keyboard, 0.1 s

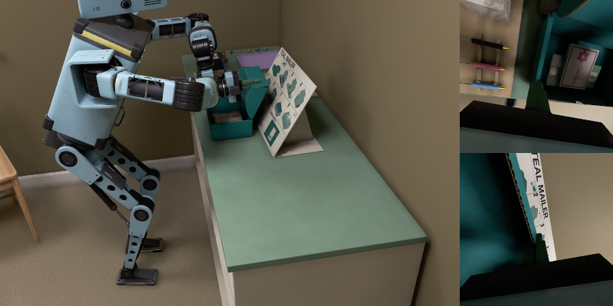R 75 715 1655, 99 -9 13, -9 -100 -2, 2. L -112 830 1804, 15 98 -9, 12 -11 -99, 0. Base. Camera 918, -2 53 85, 100 5 0

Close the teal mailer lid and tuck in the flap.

R> r2 j2 x2
